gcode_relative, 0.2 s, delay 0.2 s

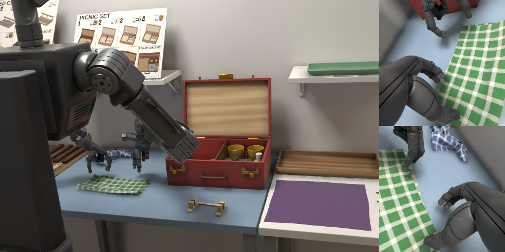R 450 -61 858, -23 5 -97, 82 55 -16, 57, tips 12 4 105, 20 74 106, 5 74 106, -8 34 55, -18 33 50. L 418 89 858, -20 2 -98, -75 65 16, 57, tips 13 -4 105, 20 -74 105, 5 -74 105, -8 -34 55, -18 -34 49. Base. Camera -898 -758 1468, 90 32 -29, 30 -95 -8

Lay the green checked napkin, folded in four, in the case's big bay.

T1 G91 G1 X-1.0 Y8.7 Z-0.9 A-0.1 B-2.5 C6.7 S56.6
T2 G91 G1 X-10.8 Y-6.5 Z-1.4 A-0.4 B-2.3 C-6.5 S56.9
